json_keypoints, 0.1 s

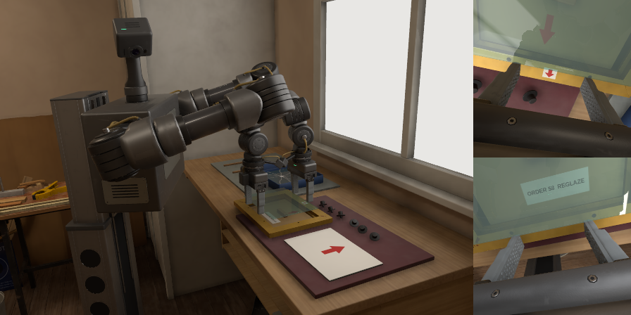R 372 53 63, -2 -2 -100, 43 -90 1, 80. L 533 130 65, 2 0 -100, -43 90 0, 80. Base. Camera 394 -1080 556, -6 96 -28, 100 5 -5
{"right": {"points": [373.9, 54.7, 183.4, 350.1, 98.0, 63.1, 392.9, 7.1, 63.9]}, "left": {"points": [531.2, 129.6, 185.0, 512.0, 175.3, 64.7, 554.7, 84.7, 65.2]}, "base": [0.0, 0.0, 0.000]}

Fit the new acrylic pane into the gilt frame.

{"right": {"points": [377.0, 55.1, 177.4, 355.7, 100.2, 57.2, 398.3, 9.4, 57.5]}, "left": {"points": [530.0, 126.6, 177.3, 508.6, 171.6, 57.2, 551.2, 81.1, 57.3]}, "base": [0.0, 0.0, 0.001]}
